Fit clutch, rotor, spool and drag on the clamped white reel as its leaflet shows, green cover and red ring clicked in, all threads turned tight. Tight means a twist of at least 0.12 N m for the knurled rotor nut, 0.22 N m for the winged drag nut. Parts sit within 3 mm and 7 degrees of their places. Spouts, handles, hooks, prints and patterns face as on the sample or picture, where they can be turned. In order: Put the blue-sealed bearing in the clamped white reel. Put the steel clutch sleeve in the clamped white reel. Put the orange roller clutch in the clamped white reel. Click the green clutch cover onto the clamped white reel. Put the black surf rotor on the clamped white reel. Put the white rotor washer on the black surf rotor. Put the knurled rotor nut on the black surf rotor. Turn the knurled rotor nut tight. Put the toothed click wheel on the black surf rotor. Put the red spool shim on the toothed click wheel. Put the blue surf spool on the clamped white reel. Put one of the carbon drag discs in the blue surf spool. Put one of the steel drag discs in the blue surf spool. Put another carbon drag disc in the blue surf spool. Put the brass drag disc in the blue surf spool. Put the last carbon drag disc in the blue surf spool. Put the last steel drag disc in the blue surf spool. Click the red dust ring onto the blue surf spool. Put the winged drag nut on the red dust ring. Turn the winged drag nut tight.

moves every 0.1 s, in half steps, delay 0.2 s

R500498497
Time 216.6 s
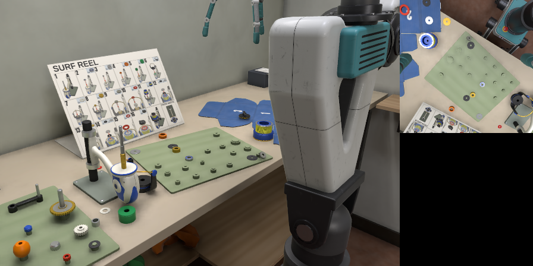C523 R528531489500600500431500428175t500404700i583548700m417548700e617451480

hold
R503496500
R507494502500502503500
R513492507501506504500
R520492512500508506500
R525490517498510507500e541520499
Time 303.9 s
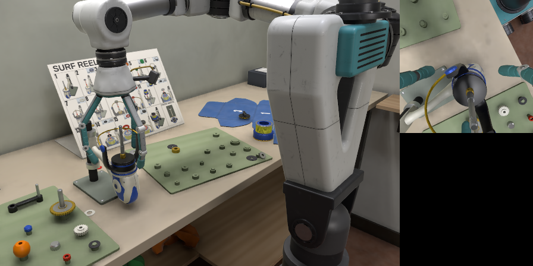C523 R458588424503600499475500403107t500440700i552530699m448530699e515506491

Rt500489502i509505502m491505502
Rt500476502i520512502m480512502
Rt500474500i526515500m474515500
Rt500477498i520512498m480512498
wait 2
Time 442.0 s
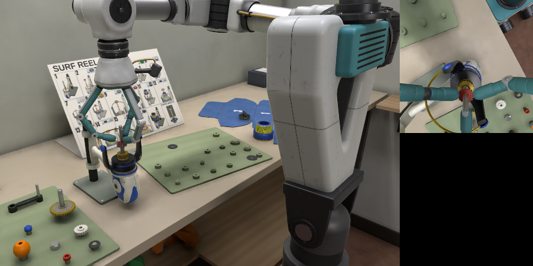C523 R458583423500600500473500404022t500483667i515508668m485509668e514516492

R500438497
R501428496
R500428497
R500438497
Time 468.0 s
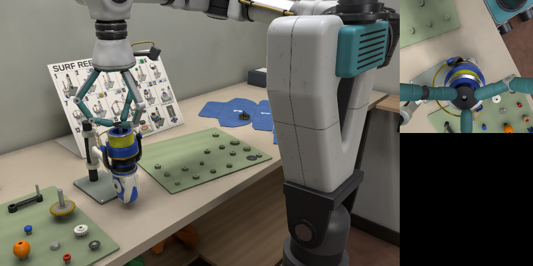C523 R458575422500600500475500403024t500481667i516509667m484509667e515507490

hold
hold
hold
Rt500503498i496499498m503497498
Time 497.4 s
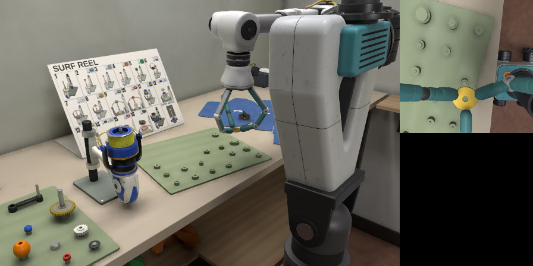C523 R523596468500600501529501404024t500482666i516509667m483509667e591524522

R388450419499528501500
R388450419499526501500
R390450420500524500500
R388450419501522501500e372464446
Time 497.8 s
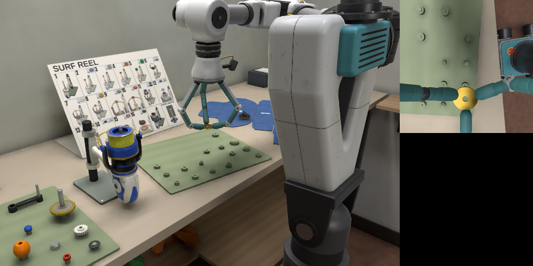C523 R503588454501600500511500401024t500482666i516509667m483509667e562520519

R388450419501522501500e381464440
R388448419500522503500e389462432
R388450419499524501500e397468428
R390452420499524501500i495496498e405464422
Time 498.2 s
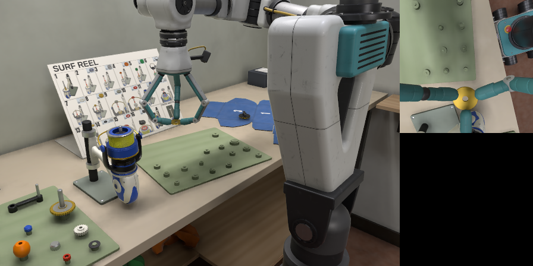C523 R484580441501600501497501400024t500482666i516509667m483509667e538514510

R399462425501526501500e416470425
R412472435501524501500e430478431
R443496455500518503500
R469516477
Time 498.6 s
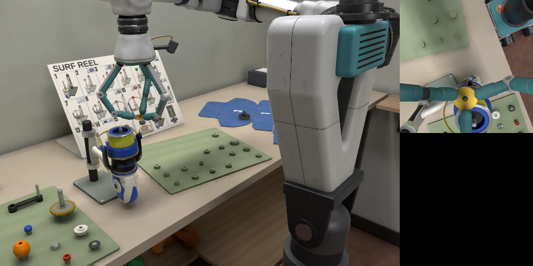C523 R466572428501600500483500401024t500482666i516509667m484509667e521508496

R489522491
hold
hold
hold
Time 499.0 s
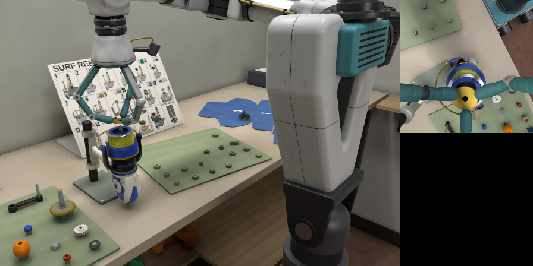C523 R458573423501600500475500403024t500482666i516509667m484509667e515508491

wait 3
R503500497
hold
hold
R500498497
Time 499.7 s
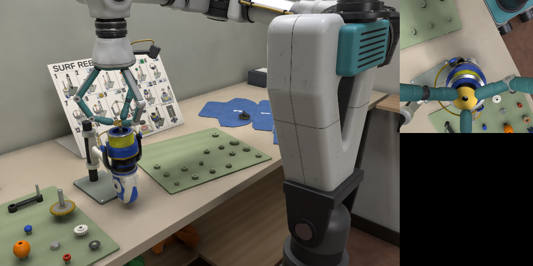C523 R458574423500600500476500403024t500482666i516509667m484509667e515508491

Ri496496497
hold
hold
R499506496
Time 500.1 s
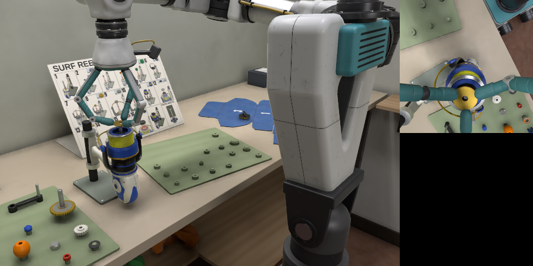C523 R458574423500600500476500403024t500482666i516509667m484509667e515508491

R499512496
R499518496
R499516496
hold
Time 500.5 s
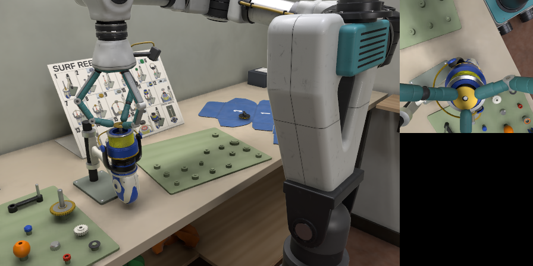C523 R458575423500600500476500403024t500482666i516509667m484509667e515509491

R500504497
hold
hold
hold
Rt500502499i498498499m502498499
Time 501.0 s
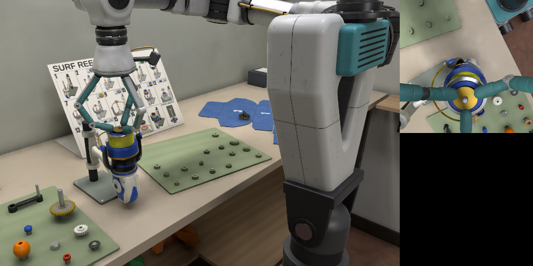C523 R458577423500600500476500403024t500482666i517508667m484509667e514510491

Rt500499500i499500500m501500500
Ri501501500m499501500
Rt500498500i502501500m498501500
Rt500497500i504502500m496502500
Rt500497501i503502500m497502500
hold
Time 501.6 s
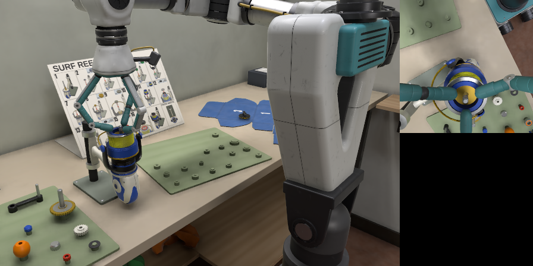C523 R458577423500600500476500403028t500480666i518509667m482510667e514510491

Rt500499501i500501500
hold
Ri500501500
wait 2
R501476496501510499500
R507456502501518499500
R532458519500522500500
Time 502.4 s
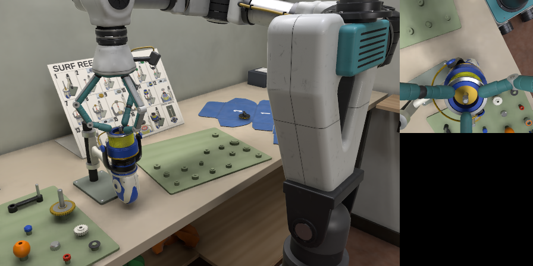C523 R458577423500600500476500403033t500477667i520512667m480511667e514510491

R564480541500522500500
R592504561500518500500
R608518574500514500500
R613528577500510500500
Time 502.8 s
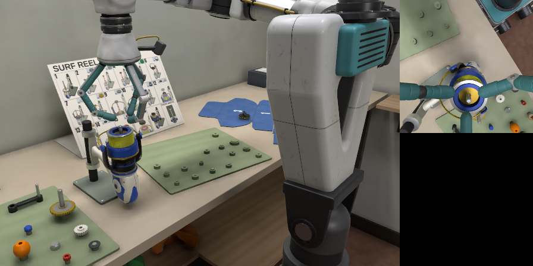C523 R462572425500600500465500406033t500477667i520512667m480511667e518507494

R616534577499508499500
R615536575500508497500
R615536575500508497500
R613536574501508499500
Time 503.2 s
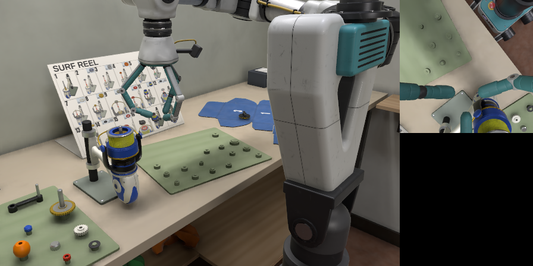C523 R481576439499600500459500409033t500477667i520512667m480511667e536510508

R613536574501508499500
R616534574501508499500
R616534574501510499500
R616534574501510499500
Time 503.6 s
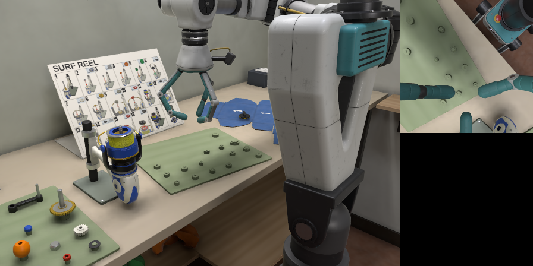C523 R500582452499600500454499411033t500477667i520512667m480511667e559515518

R615534575500510497500
R615534575500510497500
R615532575501510499500
R615532573501510499500
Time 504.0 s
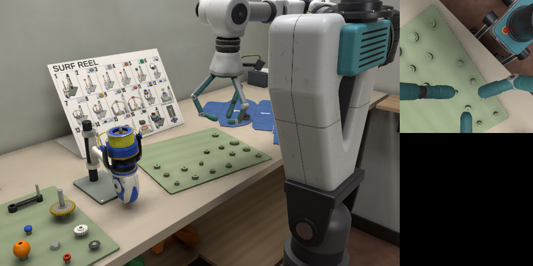C523 R520589465499600500449500414033t500477667i520512667m480511667e587520522

R615532573501510499500
R616534574501510499500
R615534575501508499500
R616534574501508499500
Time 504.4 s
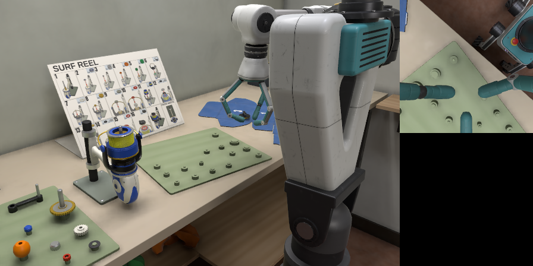C523 R539594478500600500444499417033t500477667i520512667m480511667e619524515

R615534575501508499500e645496391
R615534575501510499500e628496388
R615534575501510499500e611498387
R615532575501510499500e594496393
